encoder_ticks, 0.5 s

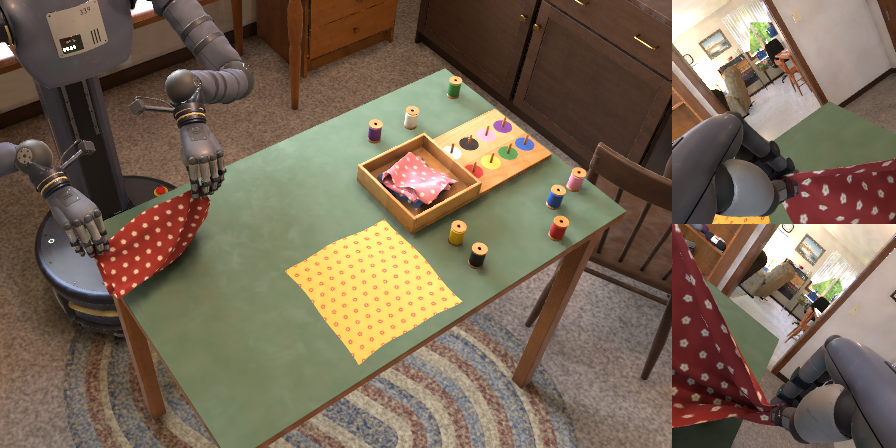R joints 56 53 -60 113 22 -56 58, 620 -206 115, 46 6 -88, 88 12 47, 0, tips 12 42 124, 17 51 126, 4 51 125, -13 47 122, -28 49 109. L joints 56 12 -43 96 17 -74 41, 654 0 181, 39 -21 -90, -89 16 -43, 0, tips 15 -44 124, 22 -52 126, 3 -48 126, -13 -47 122, -28 -49 109. Torso joints 640. Base. Camera 1648 -442 1310, -51 42 -75, 59 80 4
2682,2652,1368,3328,2299,1415,2702,0,12,42,124,17,51,126,4,51,125,-13,47,122,-28,49,109,2684,2188,1562,3143,2246,1210,2513,0,15,-44,124,22,-52,126,3,-48,126,-13,-47,122,-28,-49,109,640,0,0,2048

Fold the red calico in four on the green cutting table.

2668,2666,1369,3336,2291,1426,2709,0,17,65,114,19,37,120,5,44,122,-13,48,122,-28,49,109,2680,2176,1553,3115,2230,1232,2514,0,17,-65,114,20,-37,120,5,-40,122,-13,-48,122,-28,-49,109,640,0,0,2048
